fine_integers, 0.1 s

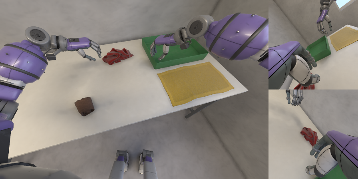R 573 -79 214, 7 11 -99, 54 83 13, 30, tips 15 24 124, 21 69 126, 4 69 125, -12 70 121. L 534 252 215, 21 -35 -91, -48 78 -41, 22, tips 15 -29 124, 21 -65 126, 4 -65 125, -13 -66 121. Base. Head 5 58. Camera 126 6 563, 53 5 -85, 9 -100 0
57319,-7907,21351,8846,29726,1977,3037,1506,2406,12435,2104,6940,12558,399,6946,12492,-1240,6970,12146,53371,25201,21477,-8102,28546,-6062,2157,1491,-2862,12408,2070,-6493,12572,420,-6545,12534,-1277,-6608,12148,0,0,0,883,10120

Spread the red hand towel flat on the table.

57905,-7652,21651,8873,29683,2023,3065,1520,2389,12437,2098,6883,12565,401,6964,12498,-1245,7032,12152,54108,24945,21788,-8128,28452,-6271,2172,1453,-2818,12453,2068,-6513,12576,364,-6487,12493,-1279,-6602,12151,-5,-4,1,893,10115
